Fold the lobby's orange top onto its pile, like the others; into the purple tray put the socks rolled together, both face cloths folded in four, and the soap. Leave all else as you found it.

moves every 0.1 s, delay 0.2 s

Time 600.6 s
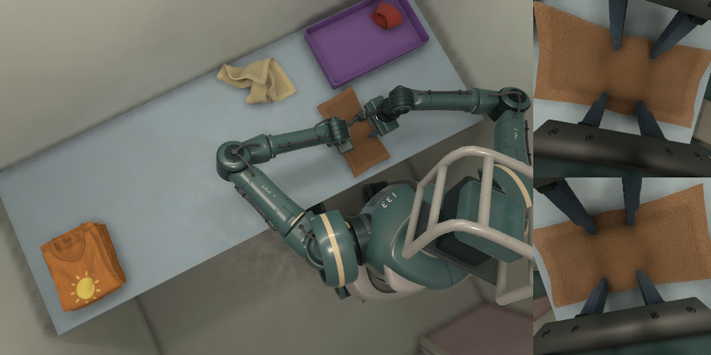C583 R584815331481598490455501589050e669762332 L563813322526596513545500411049e479744290

R500503500500500500497 L500503500500500500497
hold
L500503500499500500497
R500503499500500499497
L500503500500500500497
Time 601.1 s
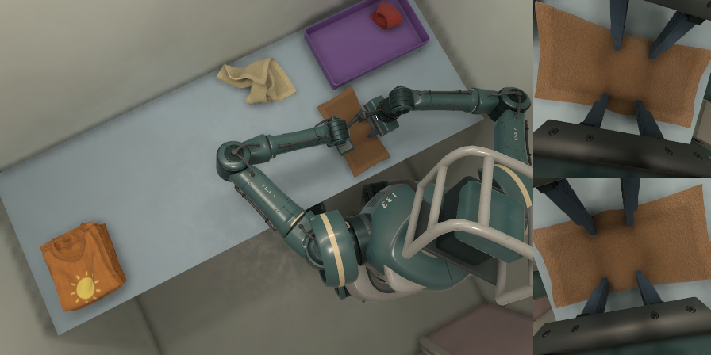C583 R584815331481598490455501589047e669762332 L563813322526596513545500411045e479744290

R500503500500500500497
L500504500500500500497
R500503500499500500497
L499503500499500500497
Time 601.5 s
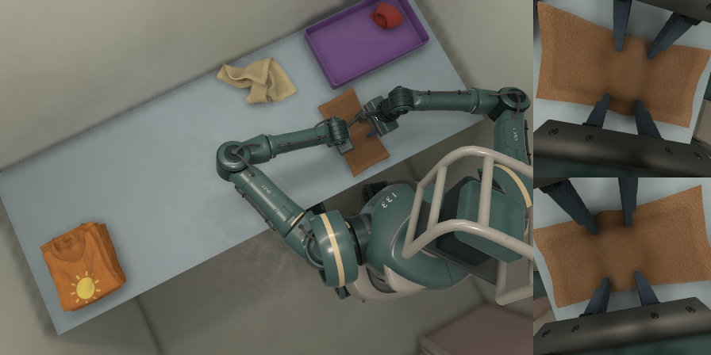C583 R584815331481598490455501589042e668762332 L563813322526596514545500411040e479745290

R500504500500500500497
L499503500500500500497
R500503500500500500497
L500504500499500501497
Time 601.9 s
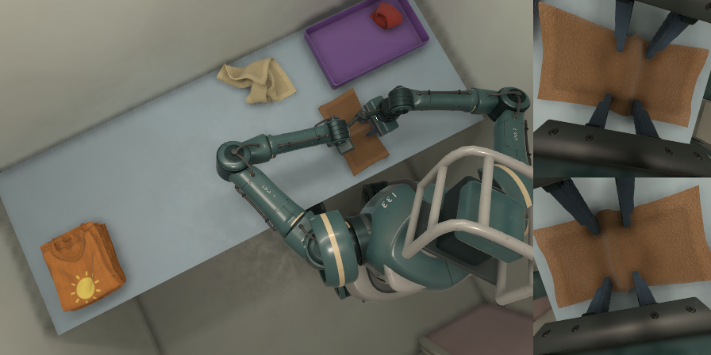C583 R584815331481598490455501589037e668762332 L563813322526595514545500411035e479744290

R500503500500500500497
L499503500500500500497
R501503500500500499497
L499504500500500500497
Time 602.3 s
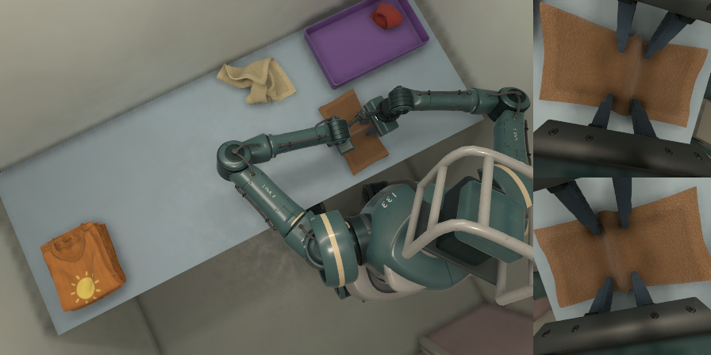C583 R584815331481598490455501589032e668762332 L563813322526596514545500411030e479744290

R500504500499500500497
L500504500499500500497
R501503500500500500497
L499503500499499500497
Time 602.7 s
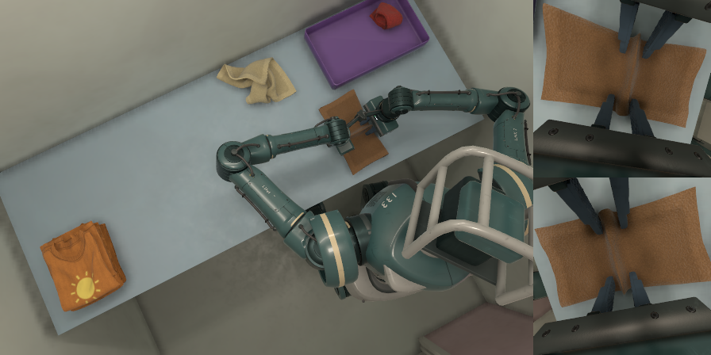C583 R584815331481598489455501589027e668762332 L563813322526596514545500411025e479745290

R501504500500500500497
L500504500500500501497
R500503500500500499497
L499503500500500500497
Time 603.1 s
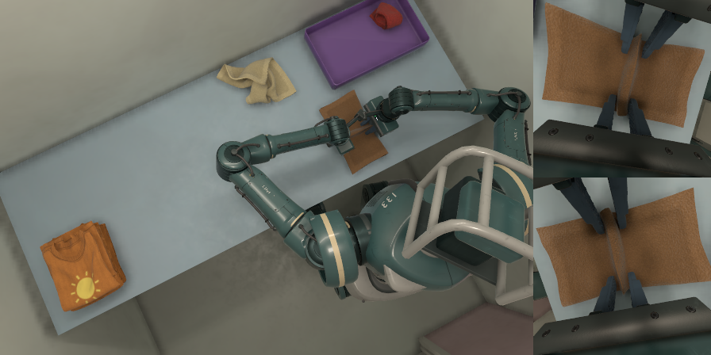C583 R584815331481598490455500589023e669762332 L563813322526596514545500411021e479745290

R501504500499500500497
L499504500499500500497
R501503500500500500497
L500503500500500500497
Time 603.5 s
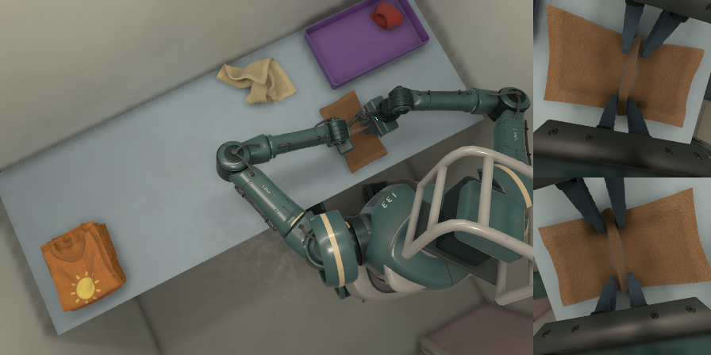C583 R584815331481598489455501589020e669762332 L563813322526596514545500411017e479745290

R500504501500500499497
L499504500499500501497
R501504500500500499497
R501503500 L499504500500500500497
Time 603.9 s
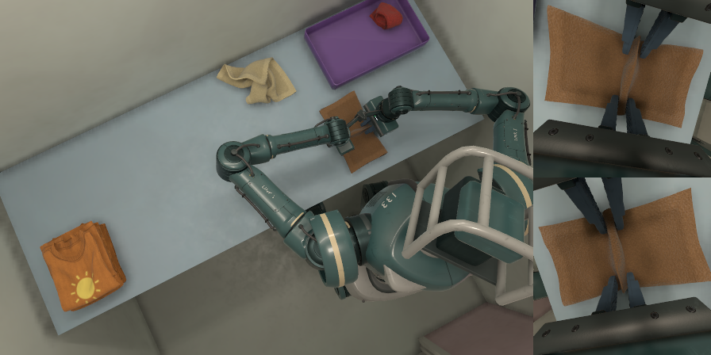C583 R584815331481598490455501589018e668762332 L563813322526596513545500411014e479745290

R501503500500500500497
L500503500499499500497
R501504500500500500497
hold
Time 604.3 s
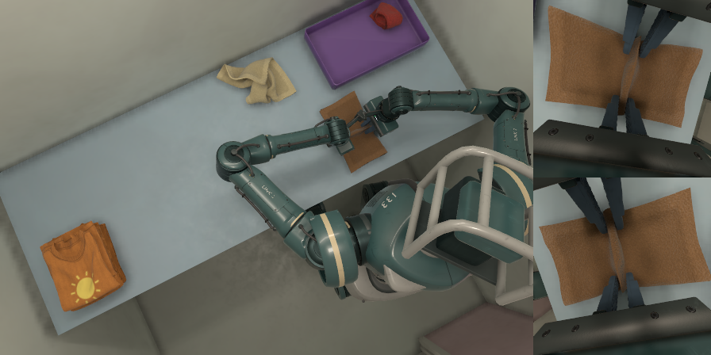C583 R584815331481598490455501589016e668762332 L563813322526596513545500411013e479745290

R501504501500500499497 L499504500
hold
R500503500500500500497
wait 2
R501504501499500499497
L499503500
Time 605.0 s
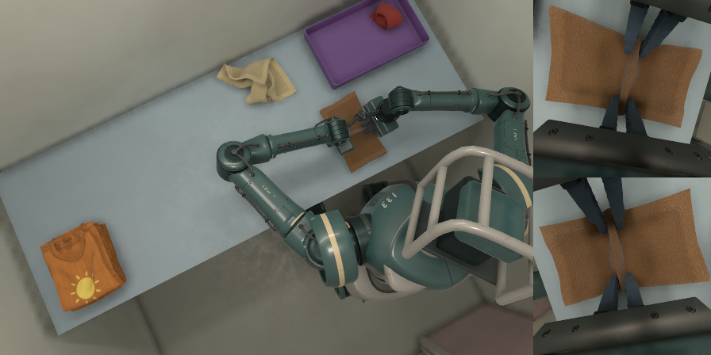C583 R584815331481598490455501589014e668762332 L563813322526596513545500411013e479745290

R500503500500500500500
L500504500
hold
hold
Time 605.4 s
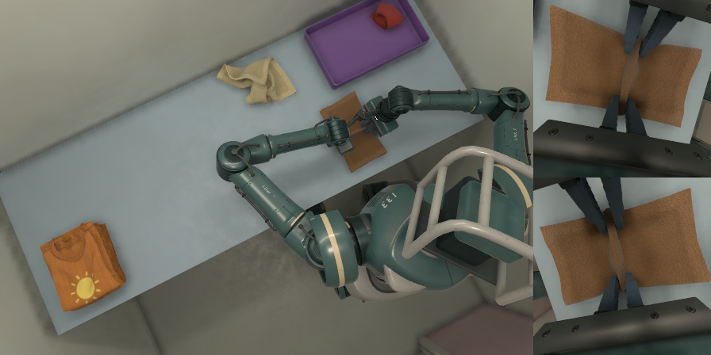C583 R584815331481598489455501589014e668762332 L563813322526596513545500411013e479745290

R501504501500500500493 L499503500500500500493
R501504501500500500493 L499503500500500500493
R501503500500500499494 L500504500500500500494
R500503500500500499495 L500504500500500501495
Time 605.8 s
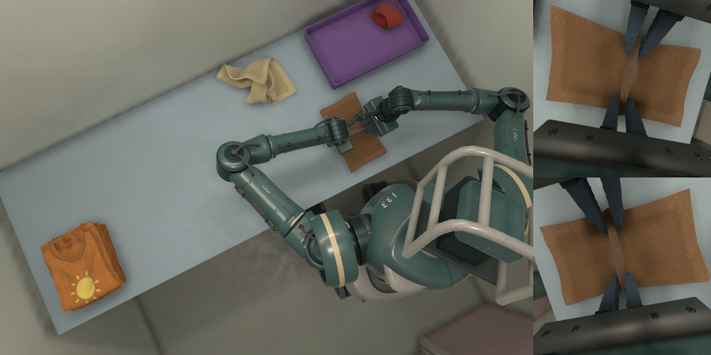C583 R584815331481598490455501589010e669762332 L563813322526595514545500411011e479745290

R500504500500500500495 L499503500499500501495
R501504500500500500495 L499504500499500500495
hold
hold
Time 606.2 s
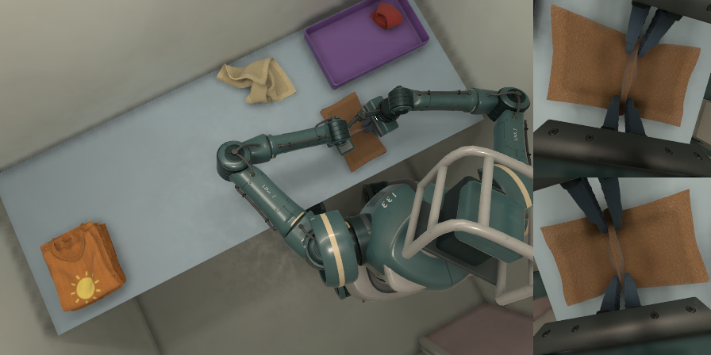C583 R584815331481598490455501589009e668762332 L563813322526596513545500411011e479745290

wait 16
R501502500 L500503500
R501497501 L500497500
R501490501 L500489501
R501480501 L500480502
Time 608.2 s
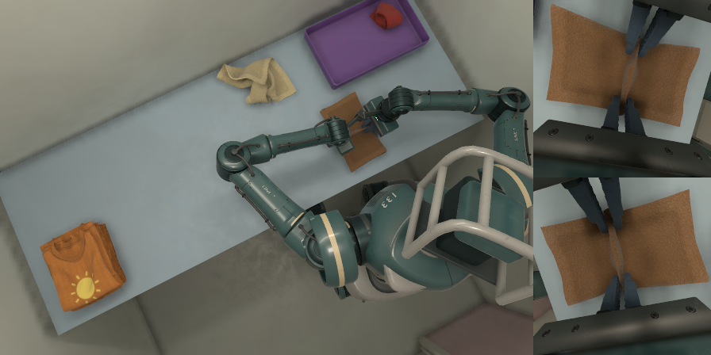C583 R584814331482598489455501589009e668762333 L563813321526596513545500411010e479744290

R501474502 L500475501
R501473503501500500500 L500473502
R502475503 L500474503
R503476505499500499500 L502475505499501500500
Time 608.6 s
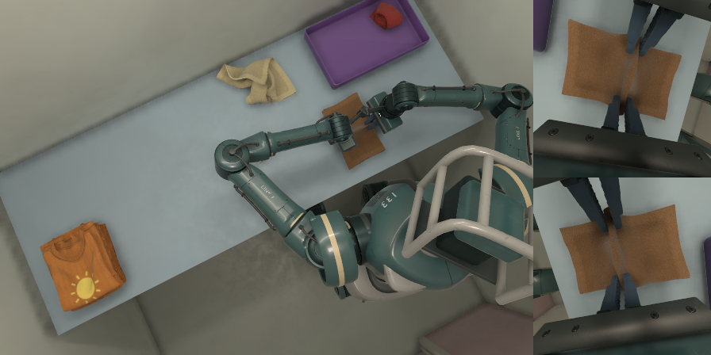C583 R584804332481598490455501589009e668758334 L563803322526596513545500411010e479739290

R503476507498500498500 L503476506498500499500
R505476511498500498500 L504476510497500499500
R507476514498500498500 L506476515497500499500e508486509
R509478517497500498500e501491502 L509479518497500499500e511487510
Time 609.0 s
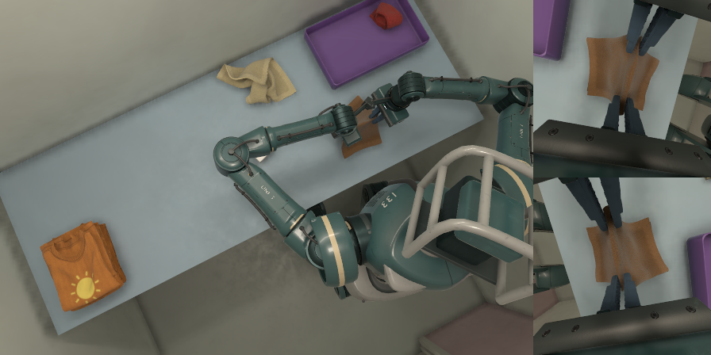C583 R586793335483598488455503589009e668753336 L564792325527596511545497411010e480734292

R509481519497500498500e501488503 L509481519497500499500
R509486520497500498500 L509485520497500498500
R509489521497500498500 L509488521497500498500
R509493522496500498500 L509493521497500498500
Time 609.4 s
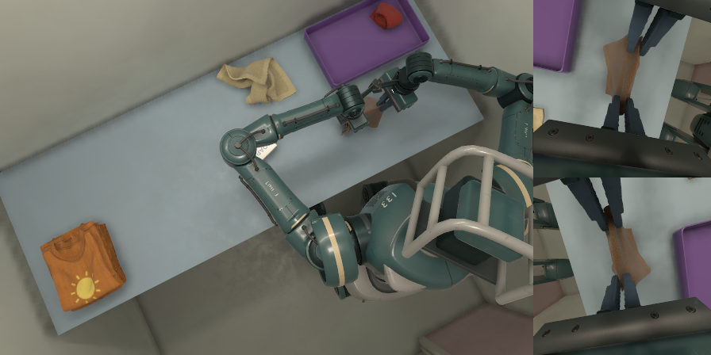C583 R589785343485598484455508589009e669747337 L568783333529595506545492411010e485730296

R510495523496500498500 L510495523497500498500
R510496524497500498500 L511496525496500498500
R511496526497500498500 L511497526496500499500
R509497526496500498500 L510497526497500499500
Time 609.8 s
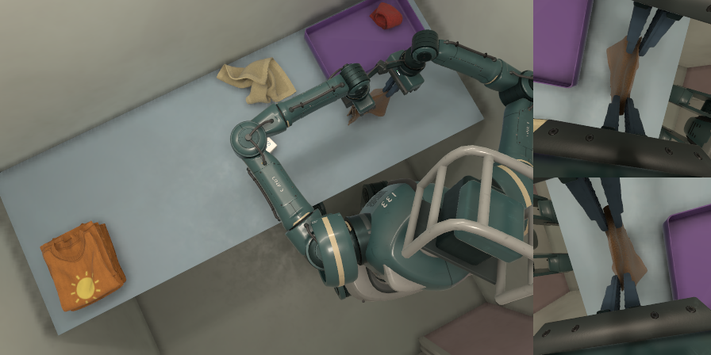C583 R594782352488597478455514588009e668745338 L573781343532595501544485412010e492731301

R508498526496500497500 L508498526497500498500
R505500525 L504499525
R502502524499500499500 L502502525499499499500
R499507524 L500506525e516502507
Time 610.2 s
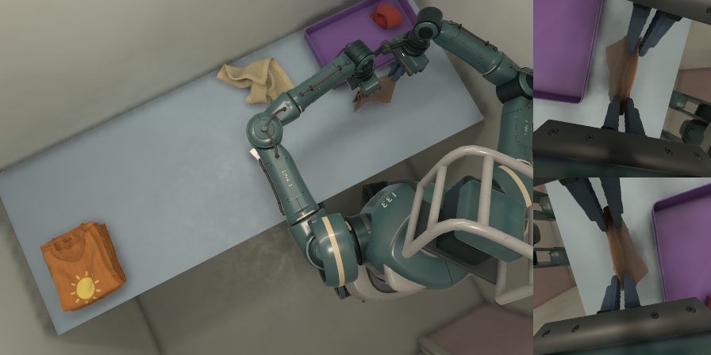C583 R597781364490596474456520587009e664744339 L576780354534594496544480412010e501732306

R497512525501500500500 L498511525501500501500e515501506
R496516524 L496515524502500501500
R495518522502500501500 L495518522503500501500
R494521519504500502500 L495521519504500501500
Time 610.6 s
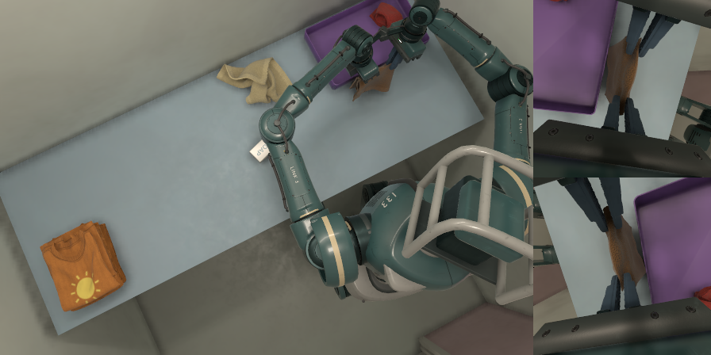C583 R597785374490596474456519588009e658744341 L575784365534594497544481412010e508734309

R495523516505500502500 L495523516505500502500
R495523514505500503500 L495523514505500503500
R494521514506500503500 L494522514506500503500
R492517516507500504500 L492516517507500504500
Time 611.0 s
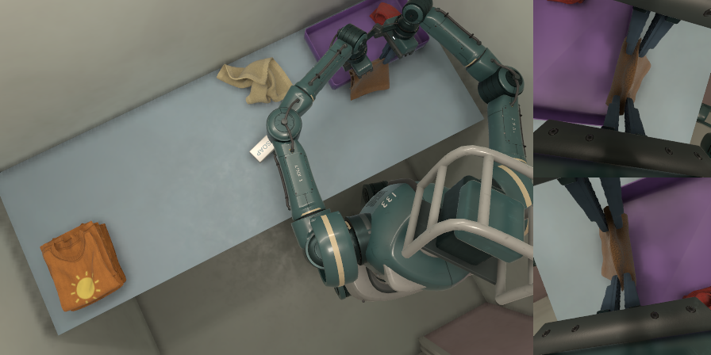C583 R594795382487597480455513588009e654747340 L573794372531595502545488411010e512738310

R490511519508500504500 L490510519508500504500
R489508520508500504500 L490508520509500504500
R488508521509500505500e493500501 L489508522509500504500e504499501
R488508522509501505500 L488508522509500505500
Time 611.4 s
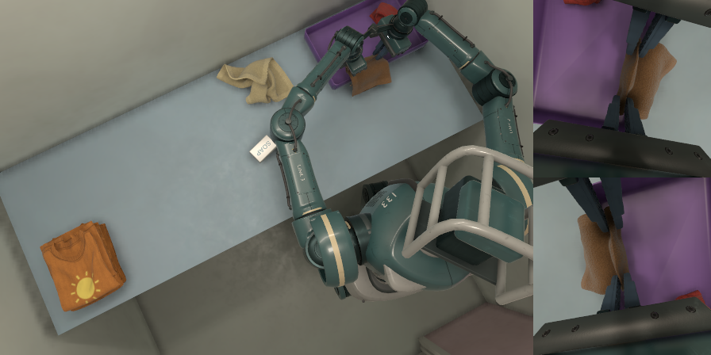C583 R591801390482598490454501589009e651749340 L569799380526596513545500411010e514740310

R488508523509501505500 L488507522509500505500
R486509522509500505500 L487509522508500504500
R485509522509500504500 L486509523508500504500
R485508523509500504500 L487508523509500504500
